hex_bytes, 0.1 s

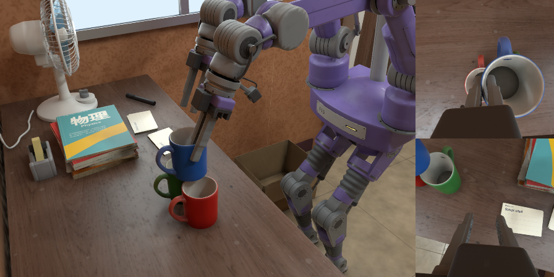R -58 436 831, -33 90 -27, -62 0 79, 35. L -38 427 603, -37 91 -20, -47 0 88, 7. Camera 1407, -1 54 84, 100 2 0

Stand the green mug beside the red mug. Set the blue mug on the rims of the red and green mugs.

8007FF8008008008009177ED803828800800800FFF
